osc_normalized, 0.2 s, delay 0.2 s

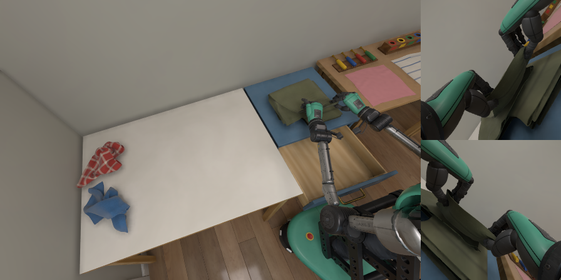R 598 -83 894, 75 11 -65, 62 25 75, 0, tips 18 33 123, 21 50 126, 4 45 125, -13 47 121, -28 49 109. L 608 56 892, 72 -9 -69, -57 47 -67, 1, tips 18 -33 123, 21 -50 126, 5 -46 126, -12 -47 122, -28 -84 110. Base. Camera 120 654 1714, 51 -9 -86, -31 -95 -9

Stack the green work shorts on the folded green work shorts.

[0.000, 0.000, 0.000, 0.000, 0.000, 0.000, 1.00, 0.000, 0.000, 0.000, 0.000, 0.000, 0.000, 0.000, 0.000, 0.000, 0.000, 0.000, 0.000, 0.000, 0.000, 0.000, -0.002, 0.001, 0.000, 0.000, 0.000, 0.000, 1.00, 0.000, 0.000, 0.000, 0.000, 0.000, 0.000, 0.000, 0.000, 0.000, 0.000, 0.000, 0.000, 0.000, 0.000, 0.000, 0.000, 0.000, 0.000]
